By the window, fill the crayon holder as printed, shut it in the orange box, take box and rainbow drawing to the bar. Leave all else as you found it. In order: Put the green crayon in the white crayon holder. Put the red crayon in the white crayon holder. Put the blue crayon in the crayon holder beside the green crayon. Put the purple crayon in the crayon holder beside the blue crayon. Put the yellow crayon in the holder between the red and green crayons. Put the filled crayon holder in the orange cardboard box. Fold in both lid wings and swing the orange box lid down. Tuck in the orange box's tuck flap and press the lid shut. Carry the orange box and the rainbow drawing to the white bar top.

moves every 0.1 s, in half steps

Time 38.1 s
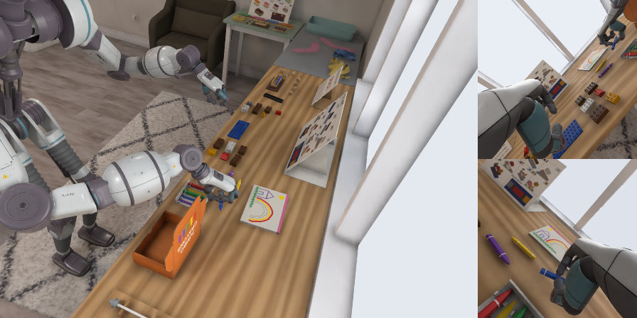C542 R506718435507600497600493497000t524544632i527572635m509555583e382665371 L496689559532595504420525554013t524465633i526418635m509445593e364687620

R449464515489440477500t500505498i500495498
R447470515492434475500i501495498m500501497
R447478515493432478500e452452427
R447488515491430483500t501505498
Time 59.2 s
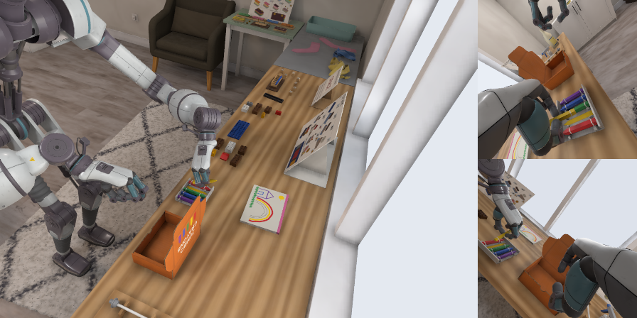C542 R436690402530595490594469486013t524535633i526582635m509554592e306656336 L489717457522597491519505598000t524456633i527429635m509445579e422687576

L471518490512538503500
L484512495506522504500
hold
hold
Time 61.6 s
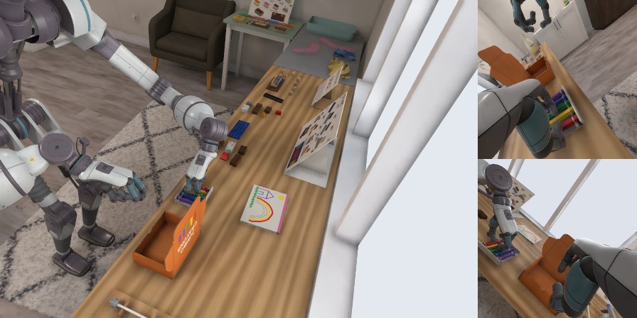C542 R436689402530595490594469486013t524535633i526582635m509554592e306656336 L482726457506600497534501594009t524463633i527423635m509445579e426685571

hold
Li500499501
Lt501499500i500500501
L500496498
L500480498
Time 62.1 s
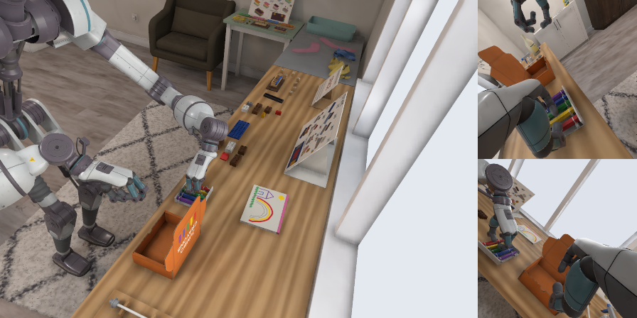C542 R436690402530595490594469486013t524535633i526582635m509554592e306656336 L482726457506600497534501594008t525462633i527423636m509445579e426685571

L500462498500496500500t500499500
L498450498498486500500t500498500m500501505
L492450496494472500500t499498500m500501508
L485456491490450501500i499500499m500502509
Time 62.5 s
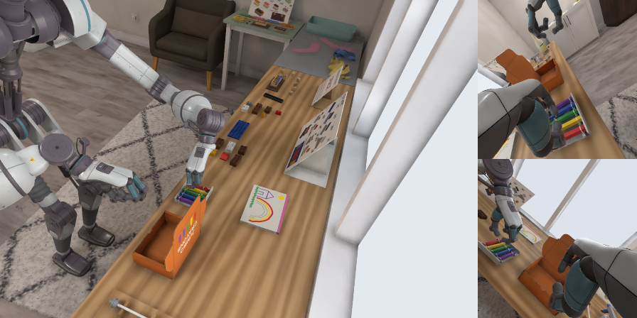C542 R436690402530595490594469486013t524535633i526582635m509554592e306656336 L482716456507600495519503598005t525460633i527423636m509446585e426685573

L481464487488434501500m500500508
L479466485488428501500m499500506
L481470487486426499500e428552499
L483478489486426499500e419560483
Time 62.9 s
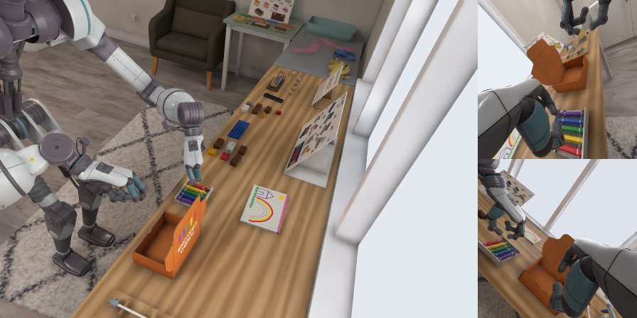C542 R436690402530595490594469486013t524535633i526582635m509554592e306656336 L478710453509599490468512594005t524460633i526423635m508446592e414693576

L487488491486426499500m500499501e412566464
L492496494486426499500
L496506498488424499500
L498508500488426499500
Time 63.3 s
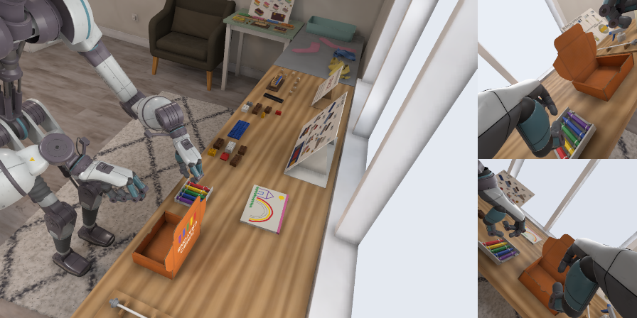C542 R436689402530595490594469486013t524535633i526582635m509554592e306656336 L477709452514598486425519563005t524460633i526423635m508446593e395706567

L498508500490432497500
L498508500494446498500
L498506500496462498500
hold
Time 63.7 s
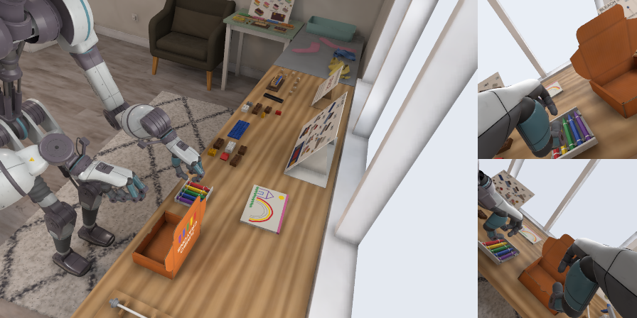C542 R436689402530595490594469486013t524535633i526582635m509554592e306656336 L476710452519597486408523533005t524460633i526423635m508445593e380714552

hold
L502502500502498500500
hold
hold
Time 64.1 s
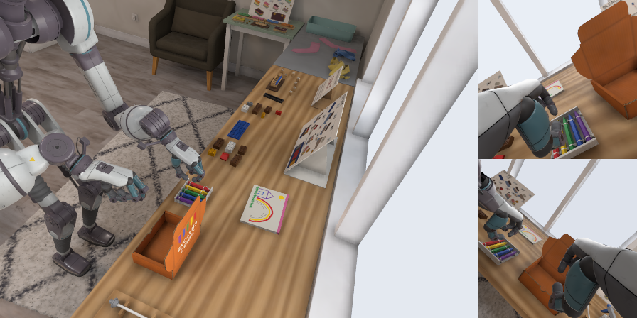C542 R436690402530595490594469486013t524535633i526582635m509554592e306656336 L476710452519597487408522532005t524460633i526423635m508445593e379714551

hold
hold
Lt500502503i500498504m500500502
Lt500513513i498484514m499499516
Lt500530520i497466519m498480544
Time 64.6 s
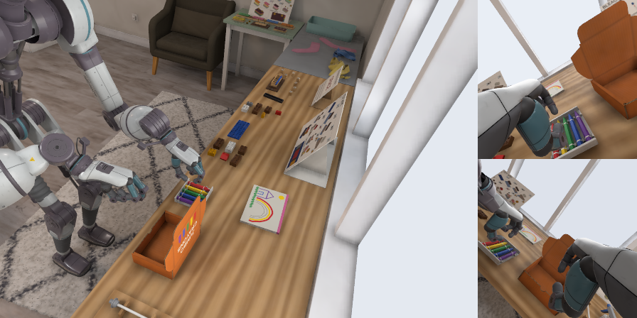C542 R436689402530595490594469486013t524535633i526582635m509554592e306656336 L476710452519597487408522532017t524467641i525413645m508446602e379714551

Lt499541517i501455513m498441557
Lt500538507i504465504m498429543
Lt498526500i505485500m499443518
Lt498513498i504494499m500476501
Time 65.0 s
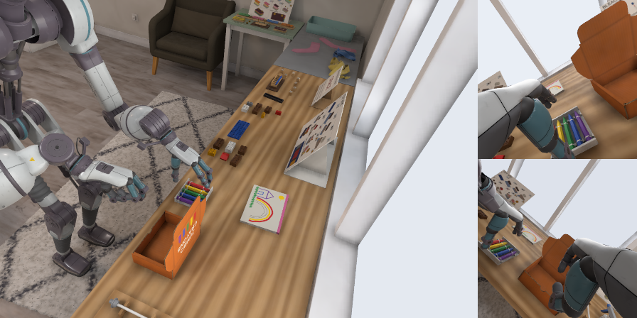C542 R436690402530595490594469486013t524535633i526582635m509554592e306656336 L476710452519597487408522532112t523508653i528372654m506379655e379714551

Lm500491499
hold
Lt500501500
Rt500498503i500502505m500500503
Rt501489512i499514515m499502518
